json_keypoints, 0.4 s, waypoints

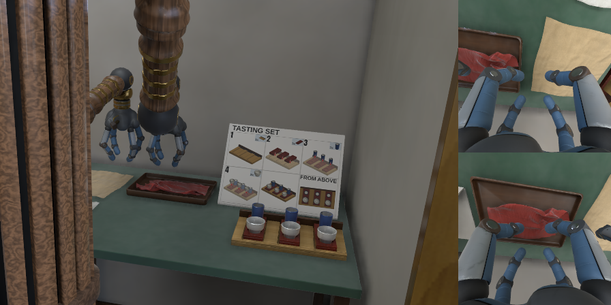R 750 7 126, 7 2 -100, 54 84 5, 66, tips 0 -43 179, 43 0 179, 0 43 179, -42 0 179. L 724 175 128, 7 2 -100, -84 54 -5, 66, tips 0 43 179, 43 0 179, 0 -43 179, -43 0 179. Base. Camera -687 -570 617, 93 22 -28, 25 -97 6
{"right": {"points": [741.6, 5.1, 245.3, 726.5, -29.3, 123.4, 772.9, 43.5, 127.8], "thumb": [0.0, -43.3, 178.9], "index": [42.9, -0.2, 178.6], "middle": [-0.3, 42.7, 178.9], "ring": [-42.5, 0.1, 178.9]}, "left": {"points": [715.8, 173.4, 247.5, 687.4, 198.5, 125.8, 759.8, 152.2, 129.8], "thumb": [0.0, 42.9, 178.6], "index": [42.8, -0.1, 178.5], "middle": [0.1, -42.7, 178.8], "ring": [-42.8, -0.1, 178.5]}, "base": [0.0, 0.0, 0.000]}

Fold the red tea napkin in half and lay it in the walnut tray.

{"right": {"points": [741.4, 8.2, 245.2, 725.8, -26.5, 123.4, 772.8, 46.0, 127.5], "thumb": [0.0, -43.8, 179.2], "index": [42.6, -0.3, 178.5], "middle": [-0.3, 42.9, 179.4], "ring": [-42.4, 0.1, 179.3]}, "left": {"points": [715.2, 177.3, 247.6, 686.6, 201.6, 125.7, 759.1, 155.2, 129.9], "thumb": [0.0, 42.7, 178.5], "index": [43.2, 0.0, 178.7], "middle": [0.1, -43.0, 178.9], "ring": [-43.1, -0.4, 178.4]}, "base": [41.5, 52.9, 0.084]}
